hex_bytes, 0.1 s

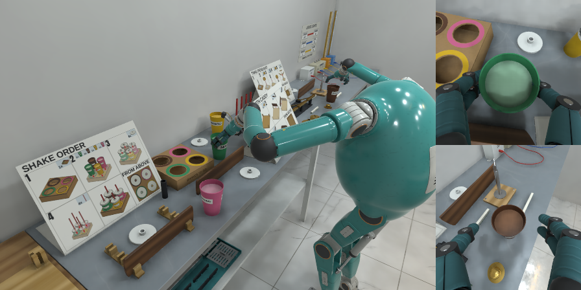R 801 565 1944, 8 66 75, 99 0 -10, 102, tips 0 -60 146, 12 59 147, -12 59 147. L 9 629 1206, -56 76 33, 50 -1 86, 73, tips 0 47 146, 12 -44 147, -12 -43 147. Base. Camera 722, 0 48 88, 100 0 0

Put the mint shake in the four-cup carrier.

7F37FD82E8008008003058008008008008008008008008008008008008008008008D28007E57FE80080E7FE8008127FE800800800
